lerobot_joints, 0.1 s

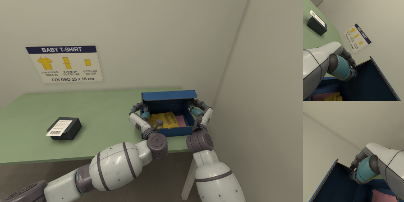R joints 35 12 -6 114 -40 -42 136, 803 -288 952, 96 27 1, 27 -96 0, 1, tips 21 46 152, 30 68 155, 5 67 154. L joints 73 21 -72 104 138 94 -8, 802 -14 947, 96 -28 0, -28 -96 0, 1, tips 21 -52 152, 30 -73 154, 6 -73 154. Torso joints 412. Base. Head -5 35. Camera 232 -8 1381, 82 -7 -57, -9 -100 0
{"right_j1.pos": 35.1, "right_j2.pos": 12.2, "right_j3.pos": -5.8, "right_j4.pos": 114.4, "right_j5.pos": -40.0, "right_j6.pos": -42.1, "right_j7.pos": 136.2, "right_grip.pos": 1, "right_thumb_x.pos": 21.0, "right_thumb_y.pos": 46.2, "right_thumb_z.pos": 152.5, "right_index_x.pos": 30.5, "right_index_y.pos": 67.8, "right_index_z.pos": 154.6, "right_middle_x.pos": 5.3, "right_middle_y.pos": 67.3, "right_middle_z.pos": 154.0, "left_j1.pos": 73.1, "left_j2.pos": 20.9, "left_j3.pos": -71.8, "left_j4.pos": 104.2, "left_j5.pos": 137.8, "left_j6.pos": 93.8, "left_j7.pos": -7.8, "left_grip.pos": 1, "left_thumb_x.pos": 21.1, "left_thumb_y.pos": -51.7, "left_thumb_z.pos": 152.4, "left_index_x.pos": 29.7, "left_index_y.pos": -73.2, "left_index_z.pos": 153.9, "left_middle_x.pos": 6.3, "left_middle_y.pos": -73.5, "left_middle_z.pos": 153.9, "t1.pos": 411.7, "forward.pos": 0.0, "left.pos": 0.0, "turn_left.pos": 0.0, "pan.pos": -5.0, "tilt.pos": 34.9}

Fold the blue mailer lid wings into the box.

{"right_j1.pos": 34.4, "right_j2.pos": 12.1, "right_j3.pos": -5.8, "right_j4.pos": 114.6, "right_j5.pos": -40.1, "right_j6.pos": -41.7, "right_j7.pos": 136.3, "right_grip.pos": 0, "right_thumb_x.pos": 22.4, "right_thumb_y.pos": 54.2, "right_thumb_z.pos": 149.9, "right_index_x.pos": 29.9, "right_index_y.pos": 60.9, "right_index_z.pos": 152.3, "right_middle_x.pos": 5.7, "right_middle_y.pos": 65.5, "right_middle_z.pos": 153.9, "left_j1.pos": 72.7, "left_j2.pos": 21.0, "left_j3.pos": -72.0, "left_j4.pos": 104.2, "left_j5.pos": 137.4, "left_j6.pos": 93.7, "left_j7.pos": -7.6, "left_grip.pos": 0, "left_thumb_x.pos": 20.9, "left_thumb_y.pos": -57.1, "left_thumb_z.pos": 149.9, "left_index_x.pos": 29.2, "left_index_y.pos": -67.5, "left_index_z.pos": 152.0, "left_middle_x.pos": 5.6, "left_middle_y.pos": -70.8, "left_middle_z.pos": 153.0, "t1.pos": 411.7, "forward.pos": 0.2, "left.pos": -0.1, "turn_left.pos": 0.0, "pan.pos": -5.1, "tilt.pos": 34.9}
